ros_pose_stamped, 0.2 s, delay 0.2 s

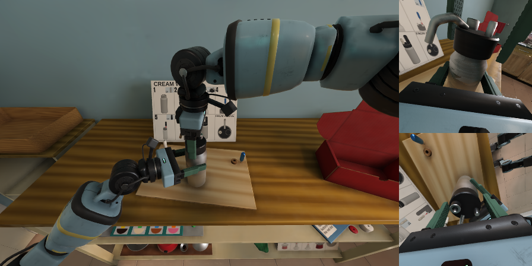R 493 12 193, -1 0 -100, -99 16 1, 79. L 494 8 127, 41 -90 -14, -91 -42 0, 68. Base. Head 0 38. Camera 201 0 462, 79 0 -62, 0 -100 0
right_pose: {position: {x: 0.4927, y: 0.0118, z: 0.1932}, orientation: {x: 0.647, y: -0.762, z: -0.002, w: 0.002}}
right_gripper: {position: 0.0793}
left_pose: {position: {x: 0.4943, y: 0.0076, z: 0.1274}, orientation: {x: 0.635, y: -0.407, z: 0.553, w: 0.354}}
left_gripper: {position: 0.0676}
base: {forward: 0.0000, left: 0.0000, turn_left: 0.000}
head: {pan: -0.001, tilt: 0.662}

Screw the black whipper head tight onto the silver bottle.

right_pose: {position: {x: 0.4916, y: 0.0118, z: 0.2202}, orientation: {x: 0.764, y: -0.645, z: -0.004, w: 0.001}}
left_pose: {position: {x: 0.4944, y: 0.0076, z: 0.1276}, orientation: {x: 0.635, y: -0.407, z: 0.553, w: 0.355}}
left_gripper: {position: 0.0620}
